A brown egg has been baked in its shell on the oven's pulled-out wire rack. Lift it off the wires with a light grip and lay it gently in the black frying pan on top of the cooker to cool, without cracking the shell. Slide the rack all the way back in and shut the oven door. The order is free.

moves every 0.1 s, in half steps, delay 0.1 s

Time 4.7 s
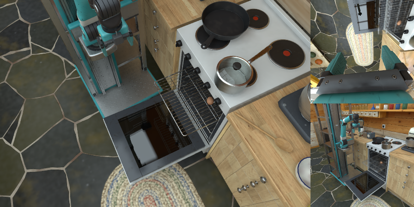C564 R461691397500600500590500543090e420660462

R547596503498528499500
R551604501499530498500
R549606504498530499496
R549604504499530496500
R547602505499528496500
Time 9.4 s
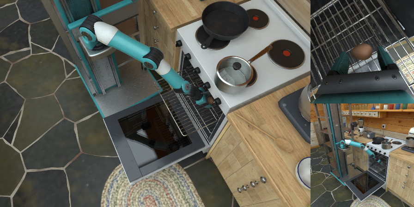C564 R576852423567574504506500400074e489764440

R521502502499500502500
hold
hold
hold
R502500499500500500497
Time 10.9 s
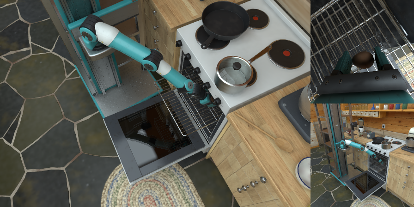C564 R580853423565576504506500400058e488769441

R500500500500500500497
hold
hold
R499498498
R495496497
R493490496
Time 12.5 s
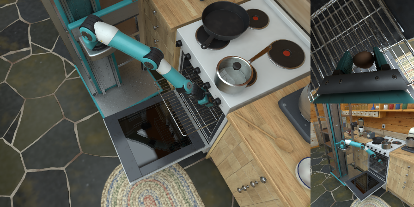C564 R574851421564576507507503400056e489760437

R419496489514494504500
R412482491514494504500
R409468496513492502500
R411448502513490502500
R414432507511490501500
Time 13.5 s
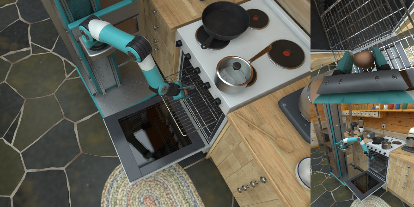C564 R534821425559575529522519404056e473716423

R465392538502486499500
R473394542500486500500
R478392546498486499500
R486394550498486499500
R493396552498486499500
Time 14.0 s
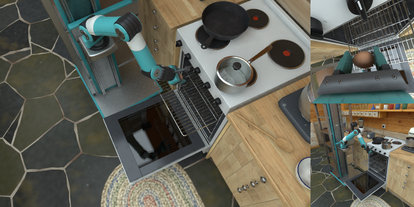C564 R527790438556575535535518408056e464691433

R503396558498486499500
R512404559498486499500
R522408566497486497500
R531412570496486495500
R543418573496486495500
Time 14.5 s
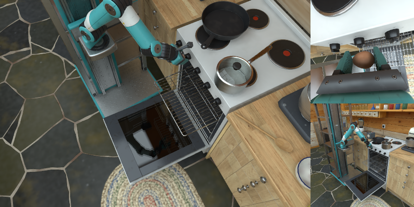C564 R531768453554575539545514412056e456675449

R551424572497486497500
R560430574495486497500
R567436570494488495500
R575442569496488495500
R580452566496488495500
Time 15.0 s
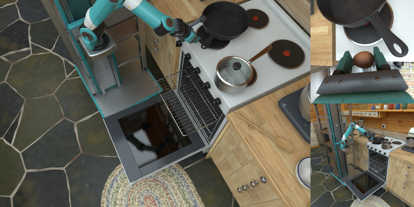C564 R547750472551575542556509417056e458674460

R586462564494488495500
R590474563494488495500
R596490561496488495500
R595506559496488495500
R589522553496490495500
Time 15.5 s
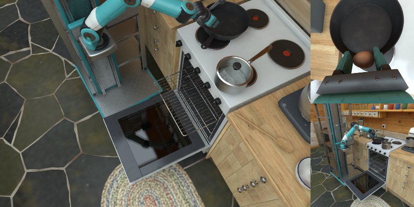C564 R571745488549575545565503424056e474686466

R578532545497490497500
R562538533497492497500
R550542527498494499500
R535538519498494499500
R526536511
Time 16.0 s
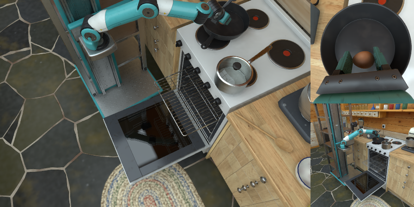C564 R586754497546576546570500429056e489706469

R512528505500498500500
R505524503
R502520499
R500518500
R499514498
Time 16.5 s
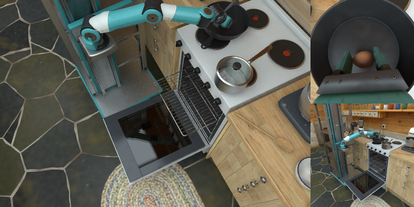C564 R588761498546576546571500429056e491711469

R500508500
R500504500
hold
hold
R500500500500500500516
hold
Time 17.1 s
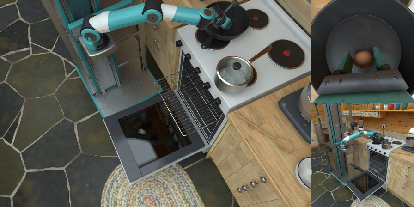C564 R588762497546576546571500429072e491711469

hold
hold
R498492499
R494478493
R488464489
R483456484502500499500
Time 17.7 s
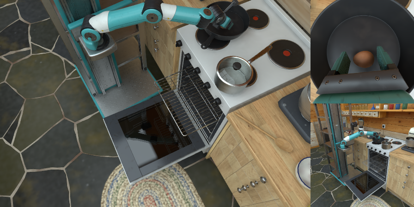C564 R587759497546576546571500429072e490708468

R473450479503502497500
R458450471505504494500
R439452464507508494500
R424462456508510493500
R411474447508510491500
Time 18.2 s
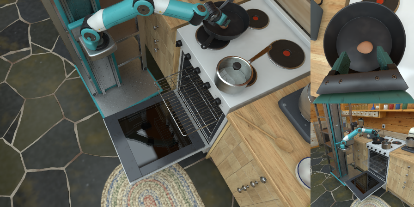C564 R576747490551572547568500427072e477689465

R406488445508508491500
R408506444508508491460
R411522441508510493460
R415534438507512494460
R419546432507512494463
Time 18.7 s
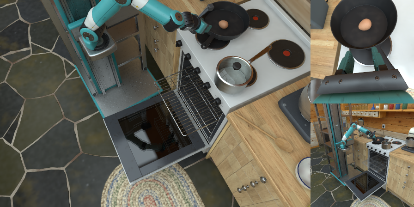C564 R552747475561564547561500421027e459674459

R427552430507510494500
R436556432507510494500
R437562429504512493500
R441564430504512493500
R441568430505512494500
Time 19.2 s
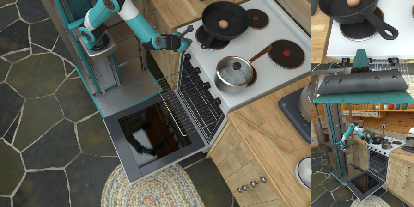C564 R533763455571556543551500414000e455676445

R443568429505514494500
R443568429504514493500
R446568431504514493500
R446570431504514493500
R445572429502516493500
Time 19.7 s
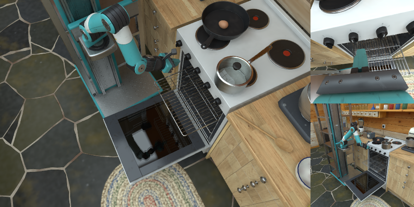C564 R518781436579550535540501408000e453689424

R444572431502516493500
R445570435502514491500
R447568436502514491500
R452562444502514493500
R462548457503512495500
